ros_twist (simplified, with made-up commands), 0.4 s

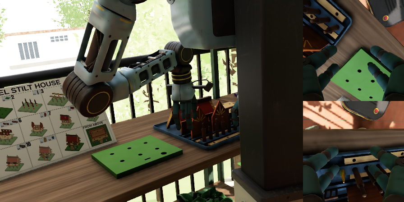R 375 -161 51, -8 21 -97, -36 90 23, 52, tips 19 -33 131, 19 35 131, -19 35 131, -19 -35 131. L 326 72 113, 14 -8 -99, -85 50 -16, 54, tips 19 36 131, 19 -35 131, -19 -35 131, -19 35 131. Base. Camera -537 330 398, 96 -17 -23, -20 -97 -11

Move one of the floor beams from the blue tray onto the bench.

right_twist: {linear: {x: 0.000, y: -0.001, z: 0.000}, angular: {x: 0.00, y: 0.00, z: 0.00}}
right_gripper: {position: 0.055}
right_thumb: {thumb_x: 0.000, thumb_y: -0.032, thumb_z: 0.006}
right_index: {index_x: 0.000, index_y: 0.038, index_z: 0.007}
right_middle: {middle_x: 0.000, middle_y: 0.038, middle_z: 0.007}
right_ring: {ring_x: 0.000, ring_y: -0.039, ring_z: 0.007}
left_twist: {linear: {x: -0.002, y: -0.169, z: -0.053}, angular: {x: -0.07, y: -0.06, z: -1.07}}
left_gripper: {position: 0.055}
left_thumb: {thumb_x: 0.000, thumb_y: 0.000, thumb_z: 0.000}
left_index: {index_x: 0.000, index_y: 0.000, index_z: 0.000}
left_middle: {middle_x: 0.000, middle_y: 0.000, middle_z: 0.000}
left_ring: {ring_x: 0.000, ring_y: 0.000, ring_z: 0.000}
cmd_vel: {linear: {x: 0.000, y: 0.000}, angular: {z: 0.000}}
